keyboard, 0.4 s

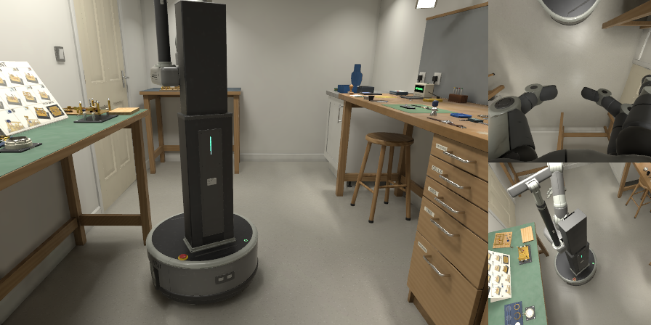R -223 116 2053, 0 100 0, -100 0 5, 40, tips 0 -33 158, 30 125 157, 0 31 160, -30 124 157. Base. Camera 1130, 0 30 96, 100 0 0

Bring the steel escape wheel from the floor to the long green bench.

> x1 B 0 0 -9.7
